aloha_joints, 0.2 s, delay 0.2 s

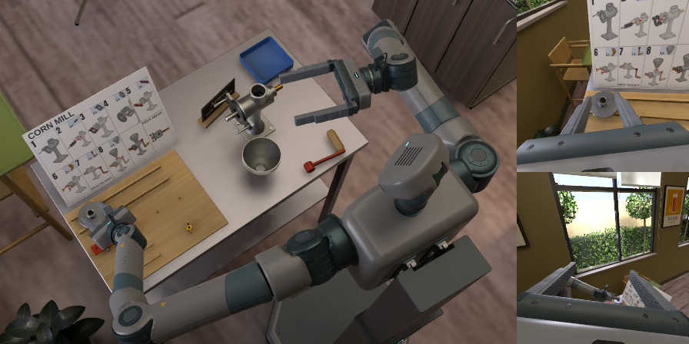R joints 84 6 -31 140 -118 81 66, 374 130 681, 28 96 -9, 92 -29 -27, 128. L joints 42 83 -77 102 8 -32 -88, 598 644 90, 75 22 -62, 30 -95 2, 56. Torso joints 839. Camera -206 607 1920, 34 -23 -91, -50 -86 4
[0.736, 1.457, -1.341, 1.788, 0.139, -0.560, -1.531, 0.43, 1.468, 0.113, -0.546, 2.448, -2.064, 1.409, 1.144, 1.00, 0.839]

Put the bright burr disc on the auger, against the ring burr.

[0.730, 1.426, -1.340, 1.740, 0.126, -0.550, -1.534, 0.43, 1.468, 0.113, -0.546, 2.449, -2.064, 1.409, 1.145, 1.00, 0.839]
